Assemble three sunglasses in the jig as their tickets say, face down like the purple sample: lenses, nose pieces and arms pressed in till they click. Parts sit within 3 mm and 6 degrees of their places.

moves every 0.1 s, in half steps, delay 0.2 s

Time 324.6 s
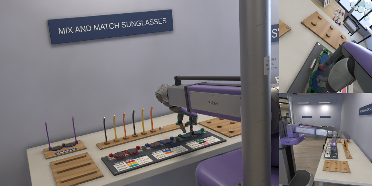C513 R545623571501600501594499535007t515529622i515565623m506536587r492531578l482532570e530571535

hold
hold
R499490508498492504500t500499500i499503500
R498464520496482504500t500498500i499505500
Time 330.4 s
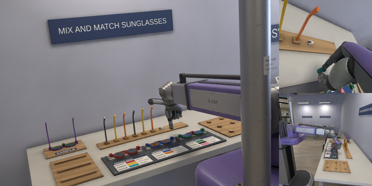C513 R521619575500600501532499595000t515536622i516560622m507532571r492528565l483531557e525566524

R411496431498552500500
R411496433498550500500
R411494433498548500500
R409494431498544500500
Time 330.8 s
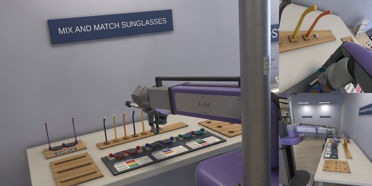C513 R503618561500600501565499576000t515536622i516560622m507533570r492529564l483531557e500566517

R409494431498542502500
R413498433498536502500
R419502437498530502500
R434514449496520502500
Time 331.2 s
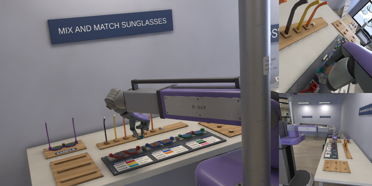C513 R484617547500600502585499552000t515536622i516560622m507533570r492529564l483531557e478565511

R457532466496510502500
R478534480498504500500
R491518491
hold
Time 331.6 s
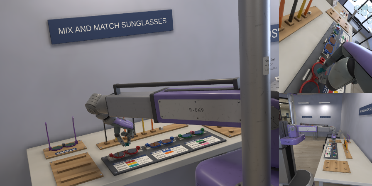C513 R471622538500600501591499541000t515536622i516560622m507533570r492529564l483531557e467570507

R502498500498500502500
hold
hold
R502498498500506500500
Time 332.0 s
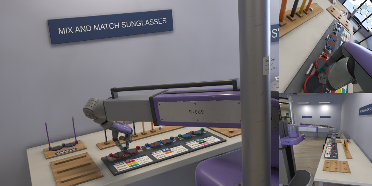C513 R471623537500600500591500540000t515536622i516560622m507533570r492529564l483531557e467570507

R502500498502512498500
R502504498500510498500
R502506500500504500500
R504508500
